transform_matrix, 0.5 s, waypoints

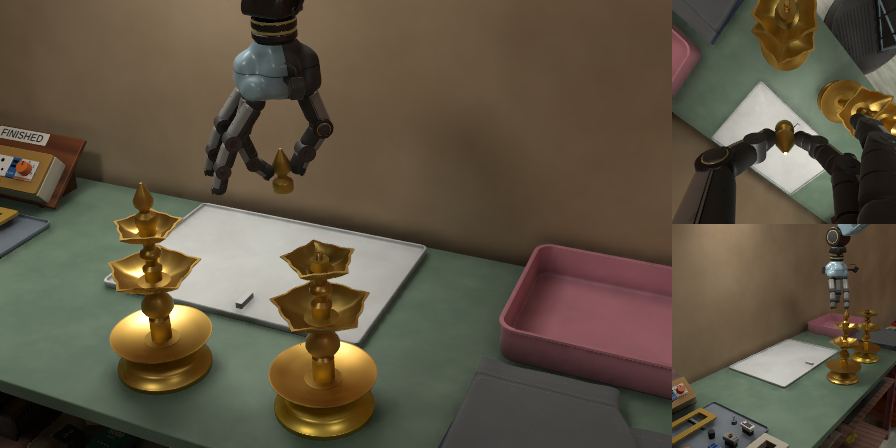R 678 160 301, 1 1 -100, -92 38 -1, 21, tips 0 -22 175, 30 95 177, 0 22 178, -30 95 176. Base. Camera 47 -746 780, 55 69 -46, 78 -63 -2
matrix: -0.384 -0.923 0.013 0.678 -0.923 0.384 0.007 0.160 -0.011 -0.010 -1.000 0.301; gripper: 0.021; thumb: 0.000 -0.022 0.175; index: 0.030 0.095 0.177; middle: 0.000 0.022 0.178; ring: -0.030 0.095 0.176
base: 0.000 0.000 0.000

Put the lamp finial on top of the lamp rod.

matrix: -0.364 -0.931 0.008 0.639 -0.931 0.364 -0.004 0.043 0.000 -0.009 -1.000 0.310; gripper: 0.006; thumb: 0.000 -0.008 0.170; index: 0.030 0.094 0.177; middle: 0.000 0.002 0.169
